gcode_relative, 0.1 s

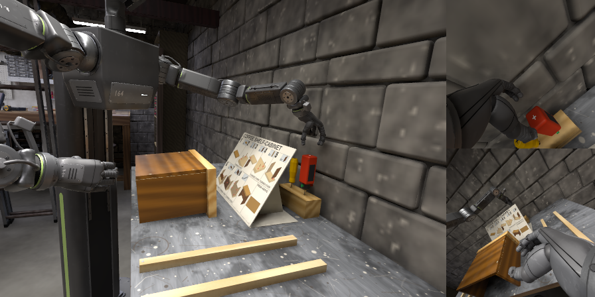R 283 -279 248, -47 85 -22, 88 45 -13, 30, tips 12 18 104, 18 61 105, 3 61 106, -10 62 102, -23 63 92. L 699 286 276, 0 0 -100, -74 -67 0, 61, tips 12 -2 104, 20 -76 105, 5 -76 105, -8 -34 55, -18 -33 50. Base. Camera 740 -671 406, -37 91 -19, 92 39 5

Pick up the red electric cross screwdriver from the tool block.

T2 G91 G1 X0.1 Y0.0 Z-10.7 A0.0 B0.0 C0.3 S60.2
